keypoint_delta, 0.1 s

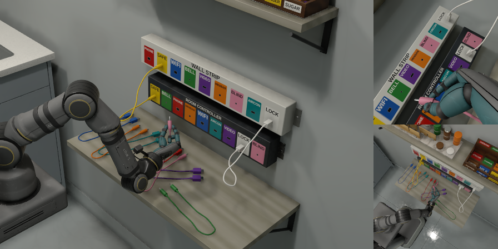R -21 955 1419, -3 -34 94, 100 1 3, 3, tips 13 28 105, 13 48 106, 5 38 53. Base. Camera 1139, 2 55 83, 100 -3 0

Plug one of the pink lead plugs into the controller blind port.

R503449500464471478454471485t501512497i502488496m500500500 B500500500
